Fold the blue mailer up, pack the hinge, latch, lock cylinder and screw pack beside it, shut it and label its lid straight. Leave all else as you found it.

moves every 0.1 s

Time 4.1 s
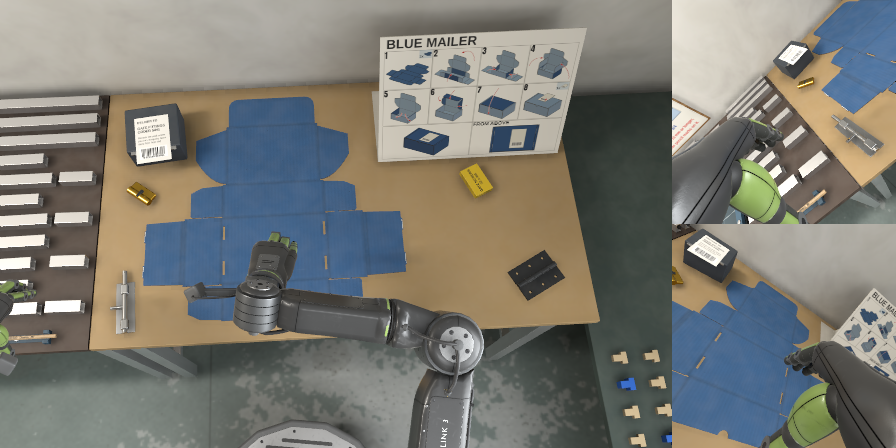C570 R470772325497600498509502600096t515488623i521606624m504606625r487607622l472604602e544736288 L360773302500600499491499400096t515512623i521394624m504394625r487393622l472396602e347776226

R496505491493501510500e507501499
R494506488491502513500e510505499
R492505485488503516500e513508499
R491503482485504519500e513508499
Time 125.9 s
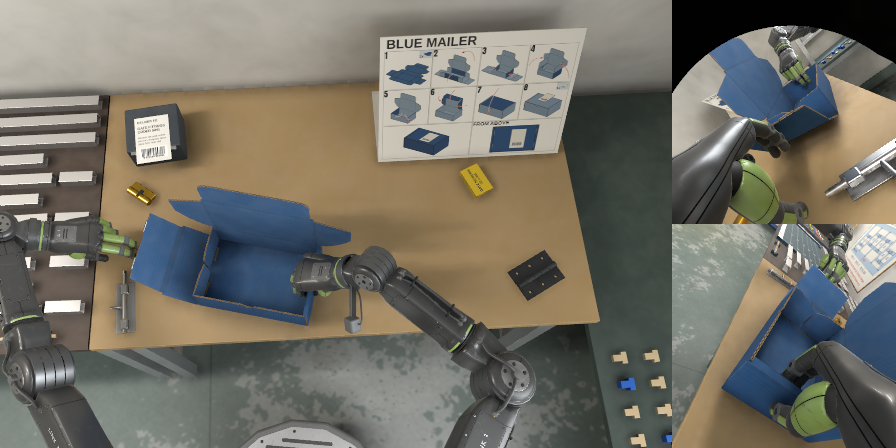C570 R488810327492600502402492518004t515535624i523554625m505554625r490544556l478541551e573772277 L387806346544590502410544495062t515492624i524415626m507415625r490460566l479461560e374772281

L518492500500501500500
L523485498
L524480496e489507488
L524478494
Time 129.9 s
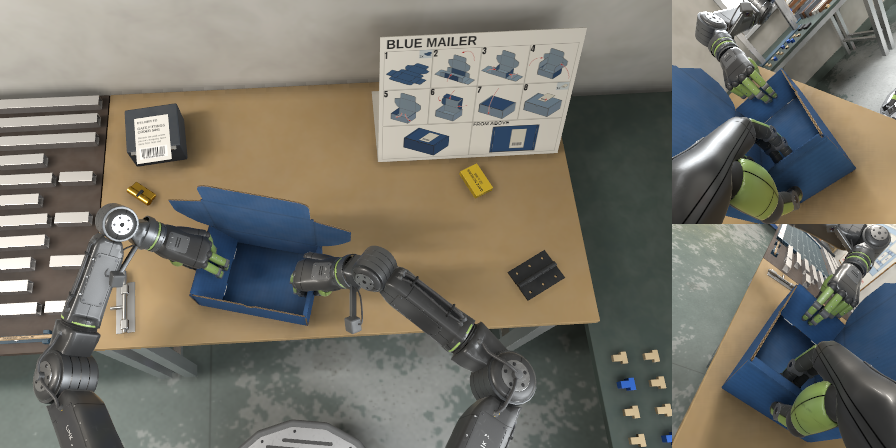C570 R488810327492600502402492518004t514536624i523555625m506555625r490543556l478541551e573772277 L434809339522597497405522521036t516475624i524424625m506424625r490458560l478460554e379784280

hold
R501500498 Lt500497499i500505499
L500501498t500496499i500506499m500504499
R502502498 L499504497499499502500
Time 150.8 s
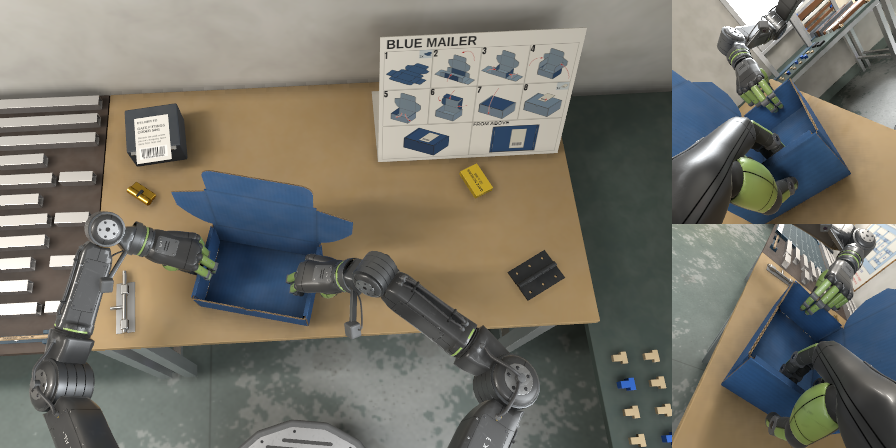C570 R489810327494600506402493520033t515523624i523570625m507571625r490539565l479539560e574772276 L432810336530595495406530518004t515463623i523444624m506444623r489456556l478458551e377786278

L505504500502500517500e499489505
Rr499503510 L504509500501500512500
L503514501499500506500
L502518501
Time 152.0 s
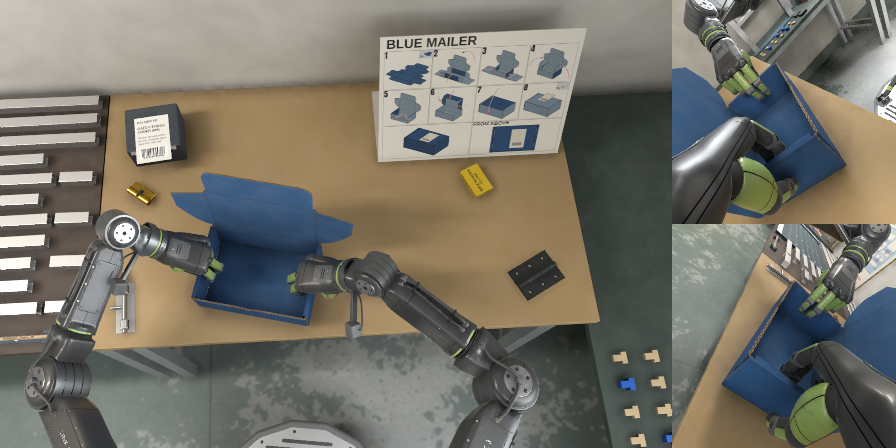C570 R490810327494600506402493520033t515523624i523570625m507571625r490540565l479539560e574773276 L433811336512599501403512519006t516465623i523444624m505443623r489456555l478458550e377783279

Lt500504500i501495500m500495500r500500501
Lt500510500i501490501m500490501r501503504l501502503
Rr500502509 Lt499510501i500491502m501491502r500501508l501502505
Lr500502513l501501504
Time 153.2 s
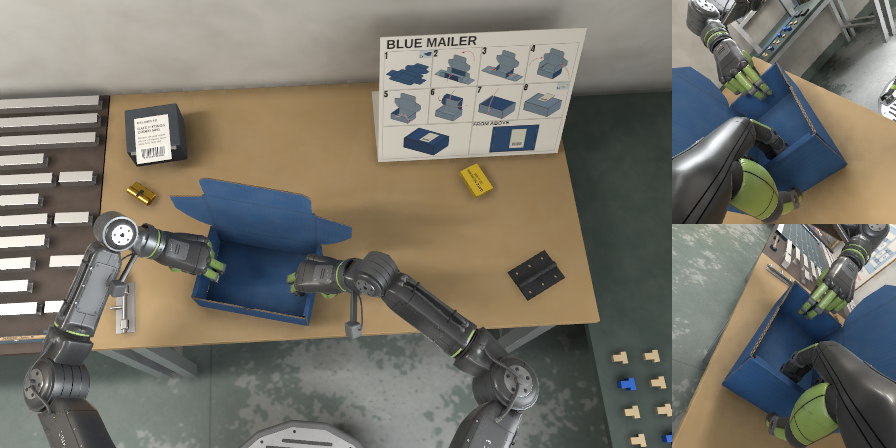C570 R490810327494600506402493520033t515523624i523570625m507571625r490540566l479539560e574773276 L432810336514599502403513518030t515476624i524431625m506431625r490463564l478461560e376783278

R502490498495499502500 L501491501r499495512
R505473497497501503500 L501476499496499502500r500495511
R512459494499505504500r500499502e515481494 L500464496498496501500r500498505
R522456489501511504500r500499494 L498462491500490500500r500501493
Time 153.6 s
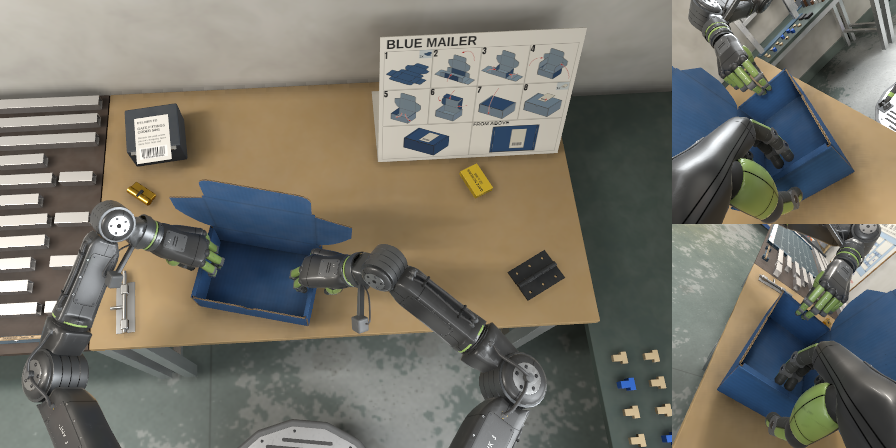C570 R492800327490599503403489523032t515523624i523570625m507571625r490541574l479539560e578769275 L432802337512599498402512515030t515476624i524431625m506431625r490458577l478461560e376779280

R532458485502516503500r500499492 L498466488501485498500r500502490
R541464483503521503500 L497475486501479496500e474494478
R546469483503524504500 L497482485501475496500
R549475482503526504500 L497485484502473496500r500500498
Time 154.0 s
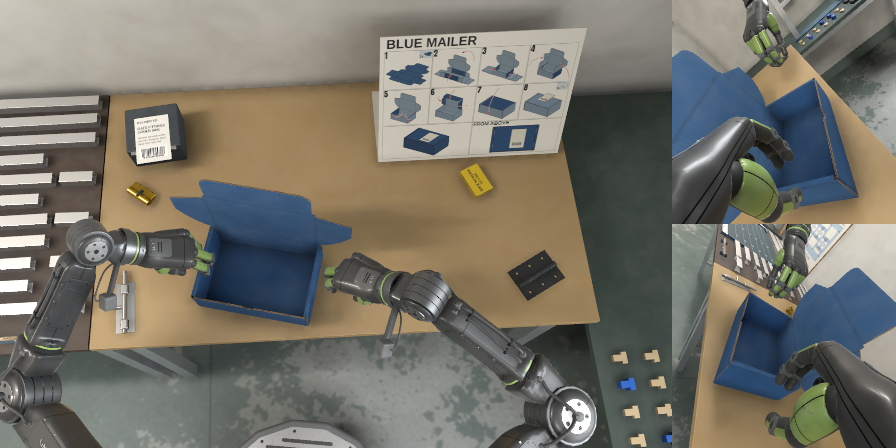C570 R509784320486598511416482551032t515523624i523570625m507571625r490540567l479539560e594761260 L431790331515599504402516485030t515476624i524431625m506431625r490460568l478461560e365776271

R551480481503527504500 L497485484502471495500
R551487481503527504500 L497486483502471495500
R552494481503528505500 L497486483502472495500
R553497481504528505500 L497486483502472495500
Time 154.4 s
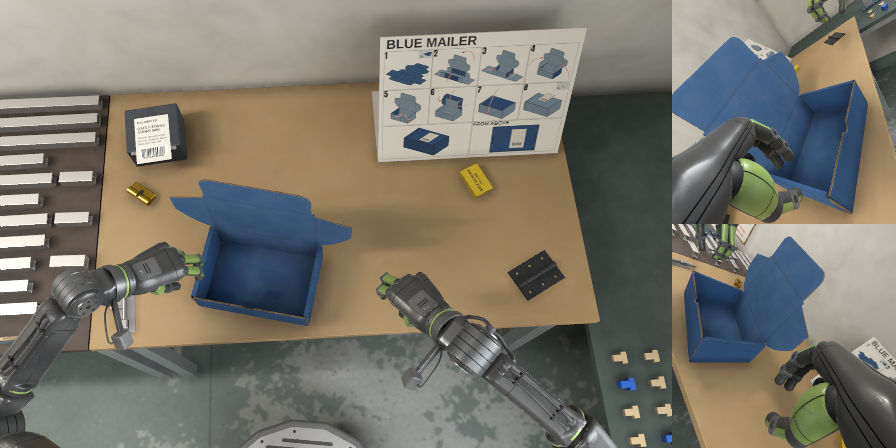C570 R532778312486596522445474579032t515523624i523570625m507571625r490540567l479539560e608758235 L429784325518597515419523446030t515476624i524431625m506431625r490459566l478461560e354771256

R549499482504526504500 L498486483502472495500
R530499488502516502500 L498486483501472495500
R509500496500506500500 L498487485501475495500
R500500501499501500500 L498492492501485497500
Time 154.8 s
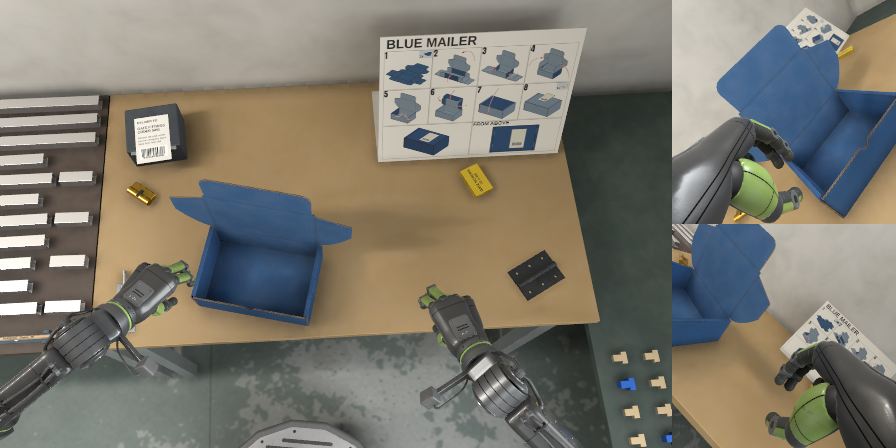C570 R546777307489595529468469589033t515523624i523570625m507571625r490540567l479539560e611755218 L428778318516595525449530420030t515476624i524431625m506431625r490459566l478461560e348765246

L499498499500494499500
hold
L500500500
hold
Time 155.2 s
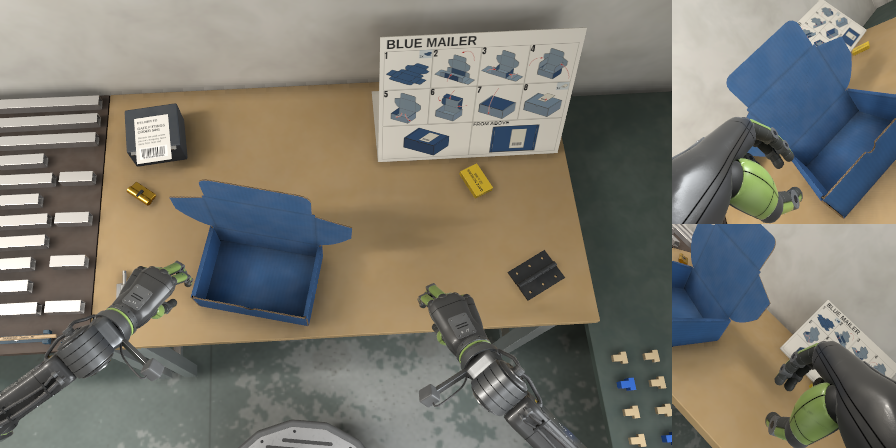C570 R545777307489595529467469589033t515523624i523570625m507571625r490540567l479539560e611755219 L428777318515595526453530417030t515476624i524431625m506431625r490459566l478461560e348765246

hold
L499500500
R501500500 L498500500
hold
hold
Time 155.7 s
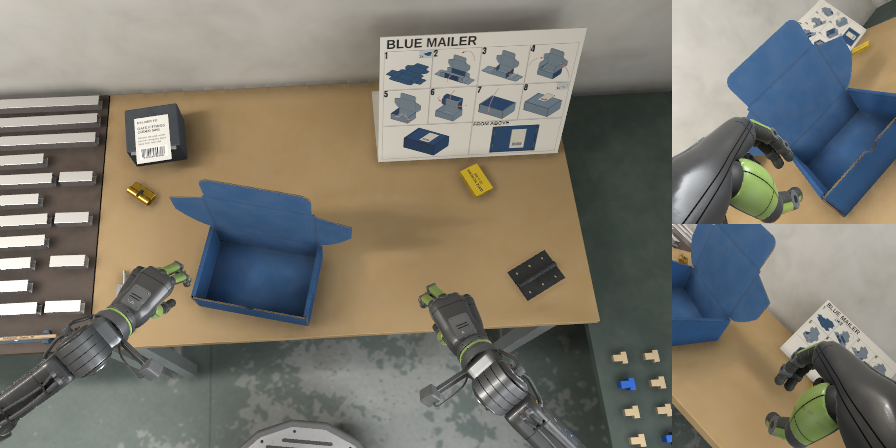C570 R546777307489595529467469589033t515523624i523570625m507571625r490540567l479539560e611755218 L428777318515595526453530417030t515476624i524431625m506431625r490459566l478461560e348764246

hold
B503497503
B511489514
B522478528
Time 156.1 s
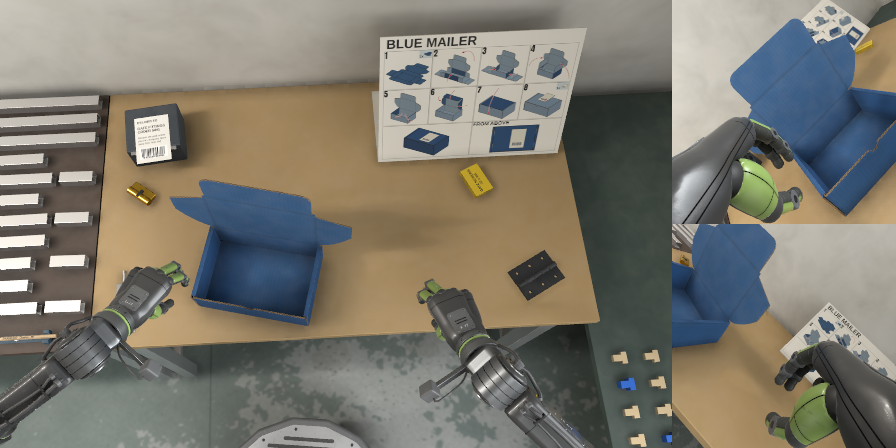C570 R545776311489595529465469588033t515523624i523570625m507571625r490540567l479539560e613755222 L427777318515595527456531416030t515476624i524431625m506431625r490459566l478461560e349764245

B530471538
B531470538
B526475531
B514486518
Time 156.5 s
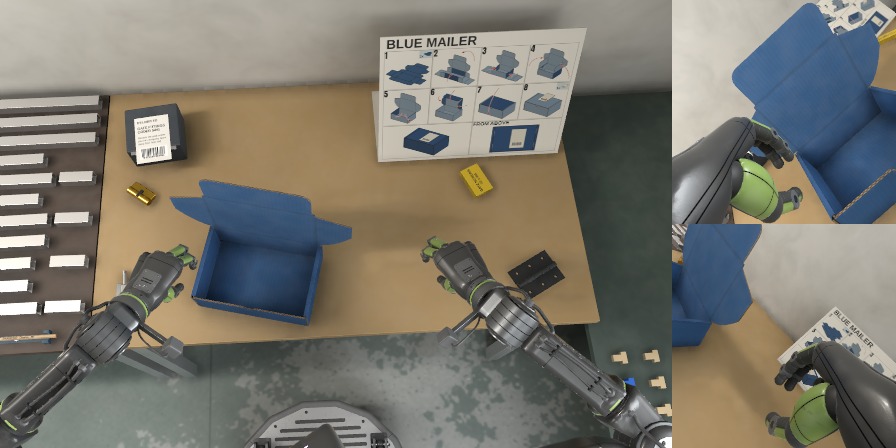C570 R549778332485595526456470585033t515523624i523570625m507571625r490540567l479539560e623755249 L430777326511596527464530411030t515476624i524431625m506431625r490459566l478461560e359764243

hold
hold
hold
hold
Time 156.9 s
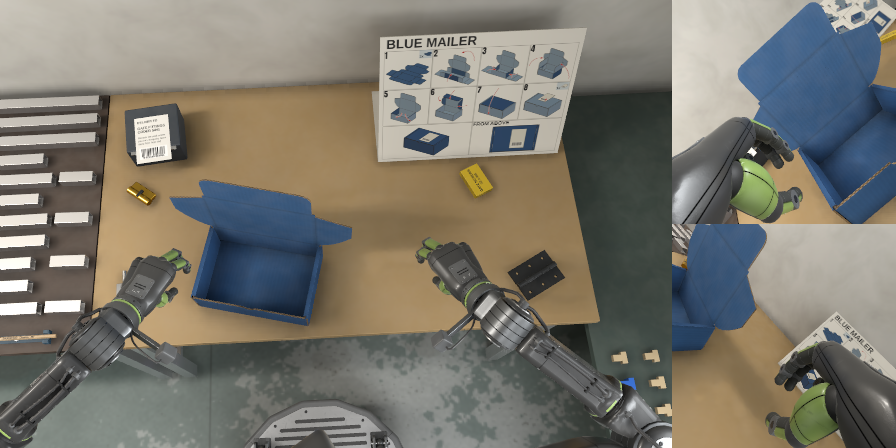C570 R546777329486595527456469584032t515523624i523570625m507571625r490540567l479539560e624755251 L428777324512595528465531412030t515476624i524431625m506431625r490459566l478461560e359764242

hold
hold
hold
hold
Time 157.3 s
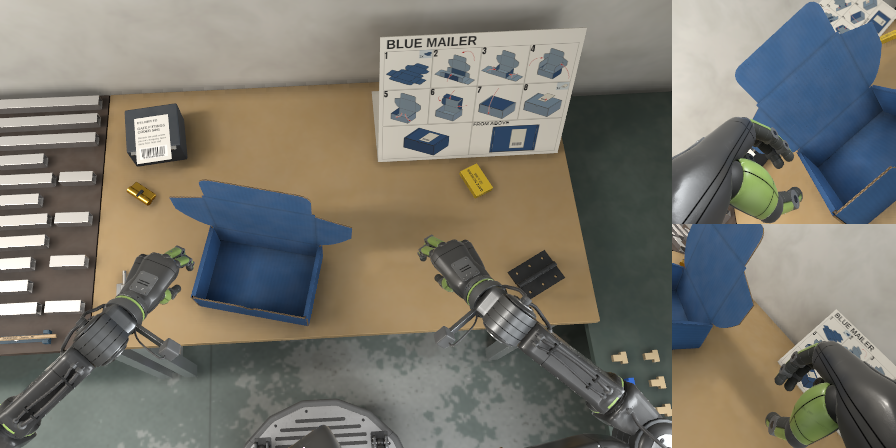C570 R547777330485595527456469584032t515523624i523570625m507571625r490540567l479539560e624755251 L429777325512595528465530411030t515476624i524431625m506431625r490459566l478461560e360764243

hold
hold
Rt500499501i500503501m500499500
Rt500491502i499512502m499489494
Rt500479502i496524502m498476476
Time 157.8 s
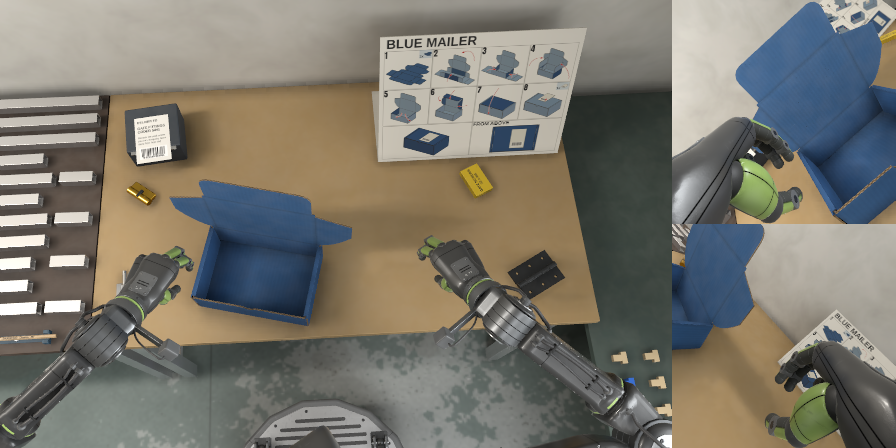C570 R547777330485595527456469584036t515520625i523575626m506567623r490540567l479539560e624755251 L429777325512595528465530411030t515476624i524431625m506431625r490459566l478461560e360764243

Rt501471499i494528499m499475463
Rt500475497i496521496m499488464
Rt500485497m501497475
Ri497506498m501499491
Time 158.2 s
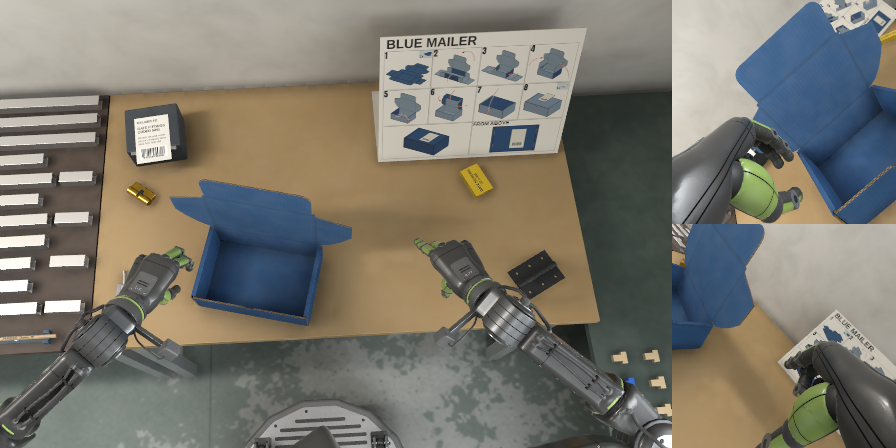C570 R547777330485595527456469584068t515490624i518601625m505544579r490540567l479539560e624755251 L429777325512595528465530411030t515476624i524431625m506431625r490459566l478461560e360764243

Rm501499495
Rt500502501i498499500
R509503501499500499500t500514501i499488501 L500499499
R523508503497500499500t500514501 L500498497501500500500
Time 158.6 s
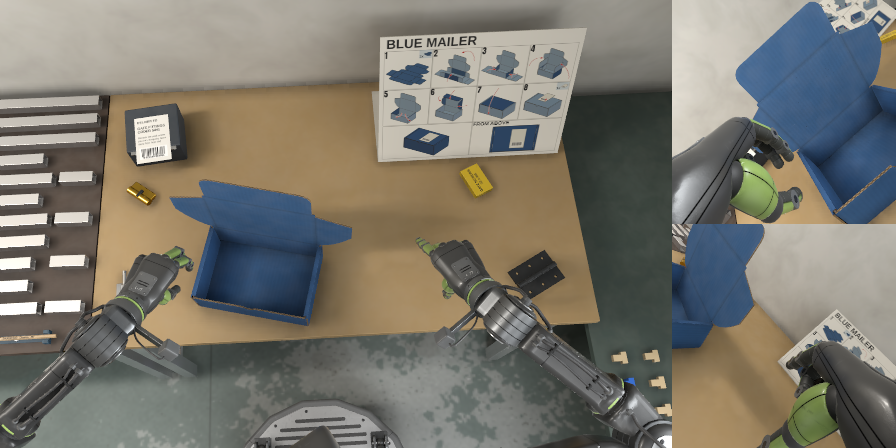C570 R549778331486595526456470584063t515493624i515599626m506543575r490540567l479539560e624755250 L429777325512595528465530411030t515476624i524431625m506431625r490459566l478461560e359764243

R532511504496499498500t500511500i500490498 L501498497
R534512504496499498500t500507495i500490489 L501499498
R533512505496499498500t501510489i501488483
R533513505496499497500t501511483i501490485
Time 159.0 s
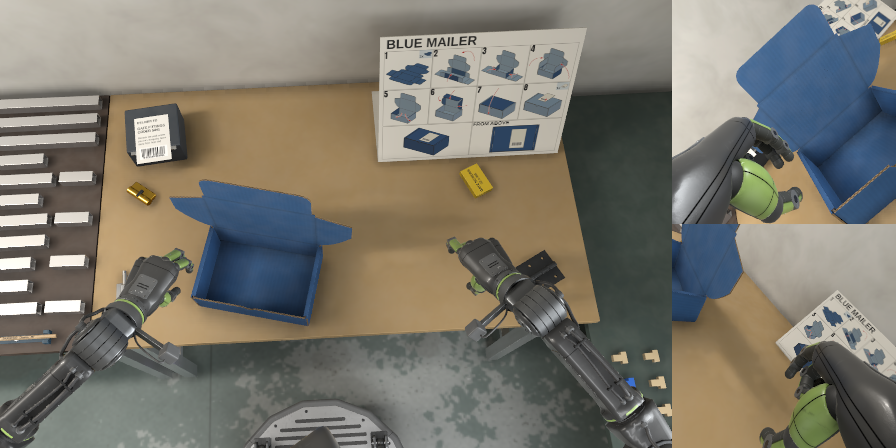C570 R563783332489597520454477586038t516509620i515581615m506543575r490540567l479539560e625753242 L429777324512595529465531412030t515476624i524431625m506431625r490459566l478461560e359763241

R533512505496499497500t500510487i501491493
R533512505496500498500t500512492i501490498
R533512505496500498500t501510498i501495500
R533512505496499497500t501504499i501495500
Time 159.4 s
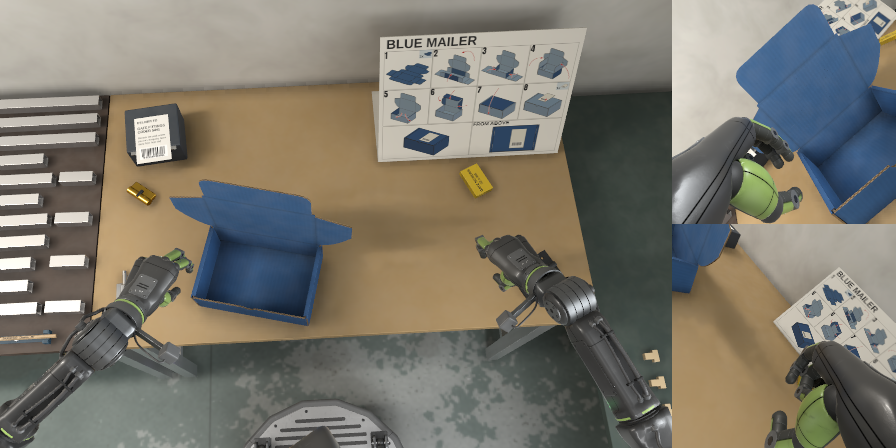C570 R578789334492599514452484586019t516523606i517570608m506543575r490540567l479539560e626753239 L429777324512595529465531412030t515476624i524431625m506431625r490459566l478461560e359763241

R533512505496499497500
R532512505496499498500t500499500
R532512505496500498500t500502500
R533512505496500497500t500503500
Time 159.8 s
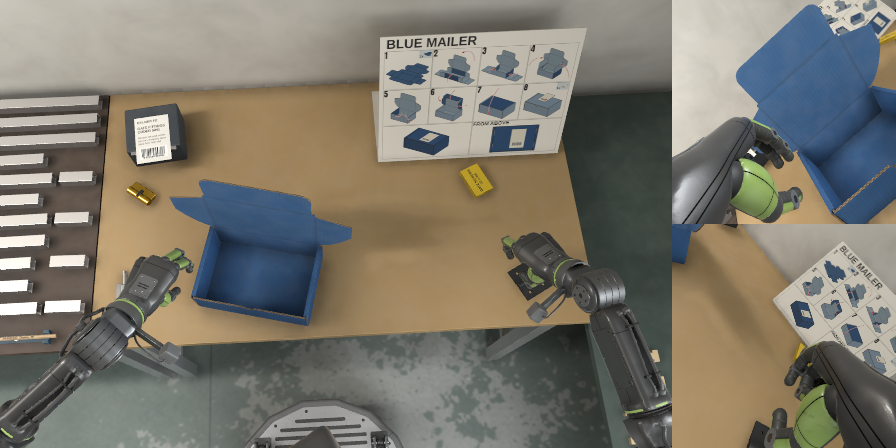C570 R593795336495600507451491587016t517524606i518567608m506543575r490540567l479539560e626753240 L429777324512595529465531412030t515476624i524431625m506431625r490459566l478461560e359763242

R532512505496499497500t500500499i500498500
R530512504496499497500t500503499i500495498m500500498r500500498l500500499
R526513504497500498500t500501500i500498499m500500499r500500499l500499500
R520513503498500498500t500504500i500497499m500500498r500500498l500500499
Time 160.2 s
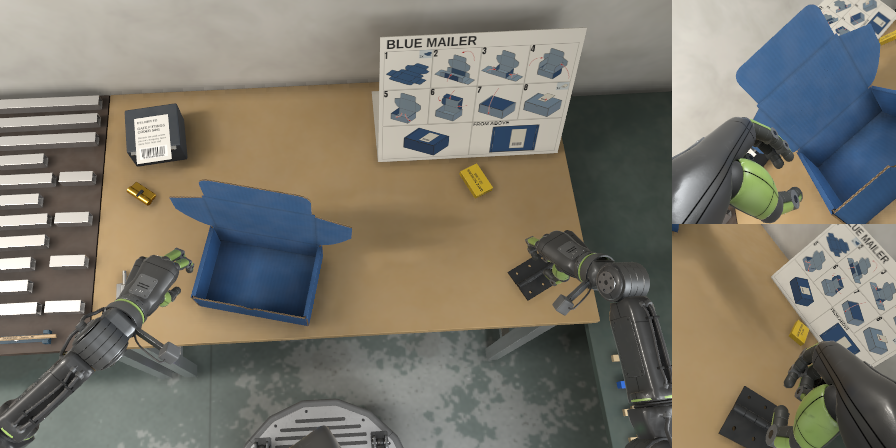C570 R607801338499600502450498587011t517527606i518564607m506543573r490540565l479539559e625754243 L429777324512595529465531412030t515476624i524431625m506431625r490459566l478461560e359763242

R513513502t500500501i499503501m500501501r500500501l500500501
R507513501499500499500
R502514500
R500514500i500501500
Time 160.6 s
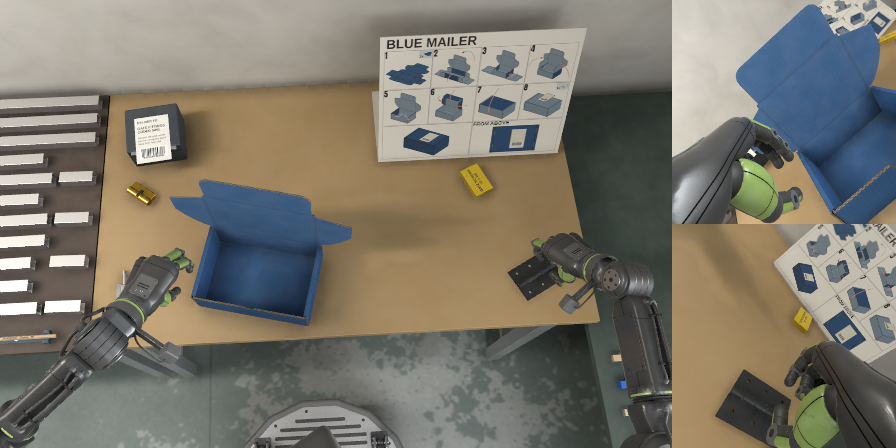C570 R611808338500600500450500586013t517527606i517566608m506544574r490540566l478539560e625755244 L429777324512595529465531412030t515476624i524431625m506431625r490459566l478461560e359763242

R499509500
hold
hold
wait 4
R499498500
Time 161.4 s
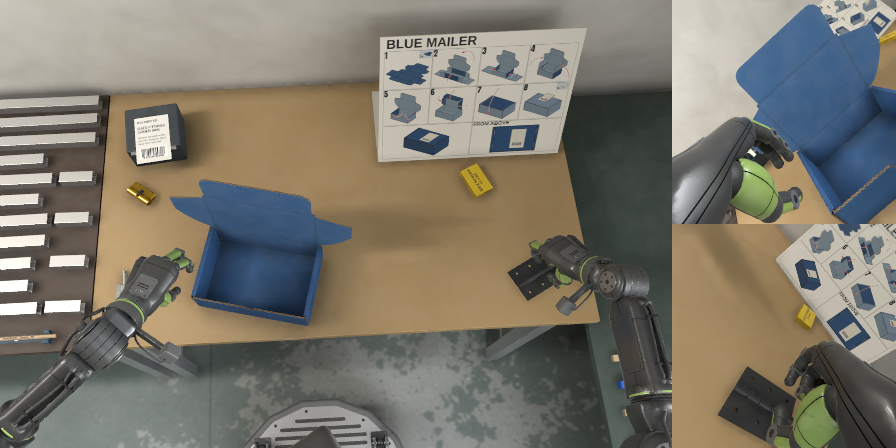C570 R611810338500600500450500586013t517527607i517567608m506544574r490540566l478539560e625756244 L429777324512595529465531412030t515476624i524431625m506431625r490459566l478461560e359763242

hold
R499499500
hold
R499502500
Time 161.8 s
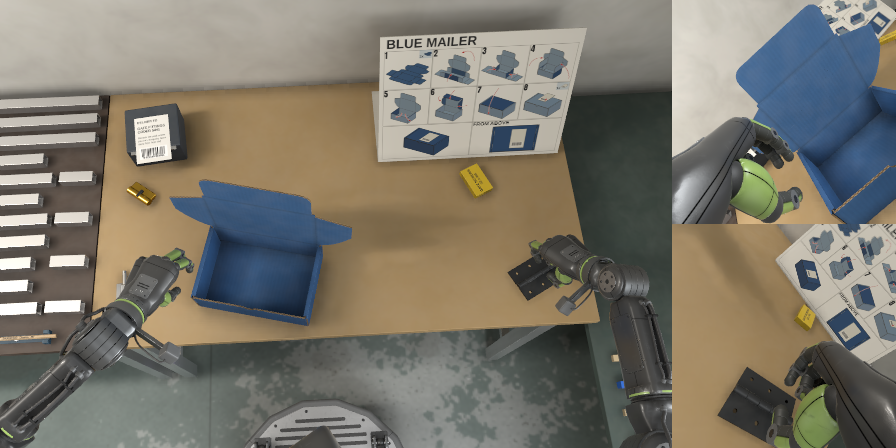C570 R611810338500600500450500586013t517527607i517567608m506544574r490540566l478539560e625756244 L429777324512595529465531412030t515476624i524431625m506431625r490459566l478461560e359763242

R500510500
R501518501
R501521501
R500520501
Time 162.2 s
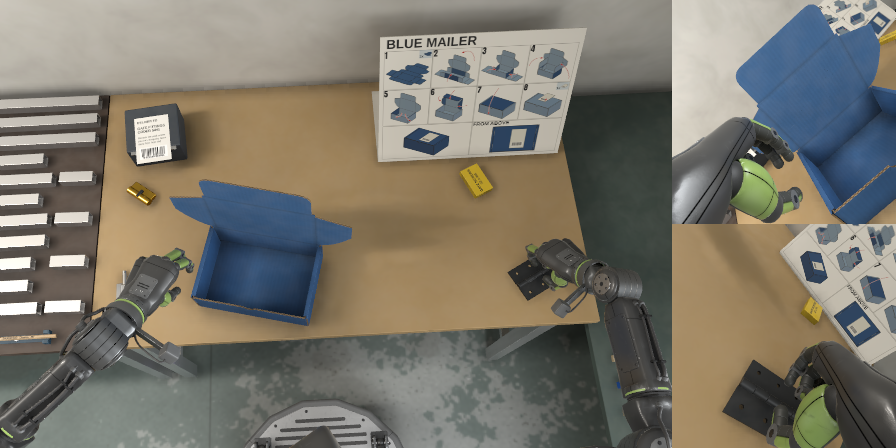C570 R611818339500600500450500586013t517527607i517567608m506544574r490540566l478539560e625757245 L429777324512595529465531412030t515476624i524431625m506431625r490459566l478461560e359763242

R500518500
R500515499
R500512500
R499509500
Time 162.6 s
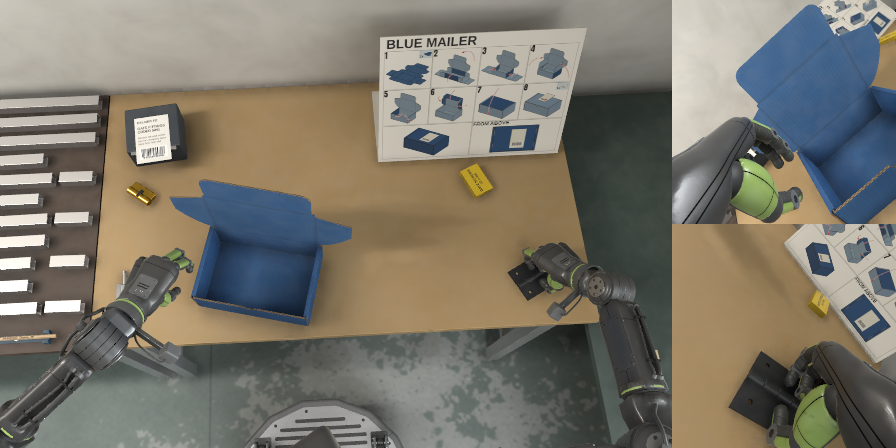C570 R611824339500600500450500586013t517527606i518566607m506544574r490540566l478539560e625758247 L429777324512595529465531412030t515476624i524431625m506431625r490459566l478461560e359763242

hold
Rt501500501
Ri500500501
hold
Rt501504501i500496501
hold
Ri500496501
